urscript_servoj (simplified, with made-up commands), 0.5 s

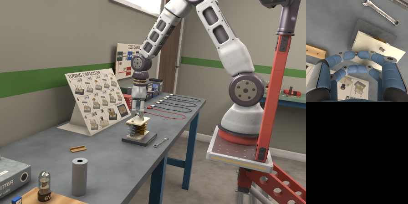R joints 7 30 121 0 30 -119, 707 -53 92, 0 0 -100, -38 92 0, 5, tips 18 -11 131, 18 10 131, -18 6 129, -18 -6 129. Torso joints 482. Base. Camera 281 1070 442, 29 -93 -22, -94 -32 9
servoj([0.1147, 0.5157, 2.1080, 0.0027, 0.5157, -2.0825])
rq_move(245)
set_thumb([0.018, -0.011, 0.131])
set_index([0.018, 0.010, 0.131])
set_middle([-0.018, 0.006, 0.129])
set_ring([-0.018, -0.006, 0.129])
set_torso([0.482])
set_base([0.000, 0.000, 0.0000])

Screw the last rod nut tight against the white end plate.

servoj([0.1567, 0.5160, 2.1118, -0.0018, 0.5072, -1.0104])
rq_move(255)
set_thumb([0.018, -0.005, 0.127])
set_index([0.018, -0.003, 0.124])
set_middle([-0.018, -0.002, 0.125])
set_ring([-0.018, 0.003, 0.125])
